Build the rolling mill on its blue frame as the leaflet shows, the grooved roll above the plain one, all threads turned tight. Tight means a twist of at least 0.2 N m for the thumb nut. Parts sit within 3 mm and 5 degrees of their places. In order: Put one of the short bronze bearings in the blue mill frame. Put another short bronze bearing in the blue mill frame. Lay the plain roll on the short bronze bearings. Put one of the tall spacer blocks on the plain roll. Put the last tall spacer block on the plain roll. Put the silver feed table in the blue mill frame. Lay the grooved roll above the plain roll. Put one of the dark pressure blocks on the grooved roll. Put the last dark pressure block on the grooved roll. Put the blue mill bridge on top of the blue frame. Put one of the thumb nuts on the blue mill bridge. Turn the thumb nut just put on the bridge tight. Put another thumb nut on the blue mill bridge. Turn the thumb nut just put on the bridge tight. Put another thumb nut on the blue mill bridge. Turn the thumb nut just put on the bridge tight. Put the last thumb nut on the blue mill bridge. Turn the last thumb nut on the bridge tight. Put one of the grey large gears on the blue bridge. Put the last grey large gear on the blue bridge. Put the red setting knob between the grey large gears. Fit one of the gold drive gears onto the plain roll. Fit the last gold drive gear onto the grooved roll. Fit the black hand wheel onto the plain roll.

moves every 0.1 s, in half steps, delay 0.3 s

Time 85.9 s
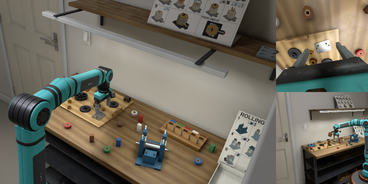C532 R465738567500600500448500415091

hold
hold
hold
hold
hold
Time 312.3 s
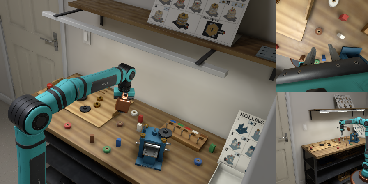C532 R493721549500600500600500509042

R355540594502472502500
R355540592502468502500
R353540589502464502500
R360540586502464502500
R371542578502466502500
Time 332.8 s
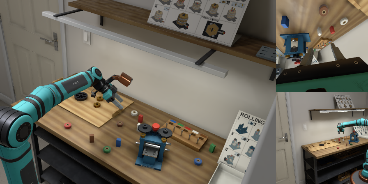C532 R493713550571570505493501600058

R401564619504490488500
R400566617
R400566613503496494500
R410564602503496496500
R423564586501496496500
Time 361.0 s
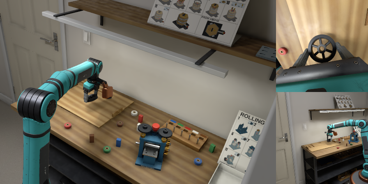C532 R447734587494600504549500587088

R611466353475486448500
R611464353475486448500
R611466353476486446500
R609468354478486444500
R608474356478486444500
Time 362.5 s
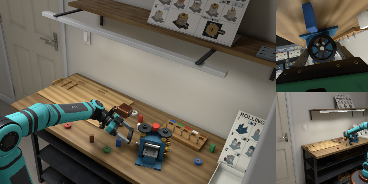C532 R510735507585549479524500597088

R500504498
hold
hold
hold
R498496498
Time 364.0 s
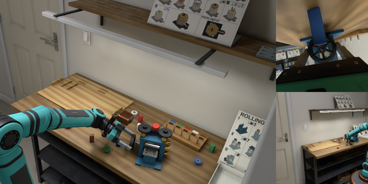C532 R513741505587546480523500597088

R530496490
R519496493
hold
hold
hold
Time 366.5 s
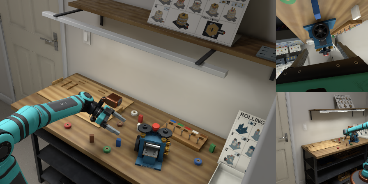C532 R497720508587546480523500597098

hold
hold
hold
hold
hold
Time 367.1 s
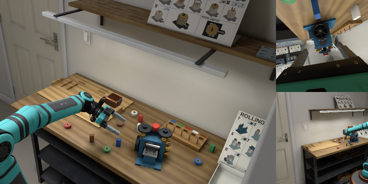C532 R497720508587546480523500597098

done
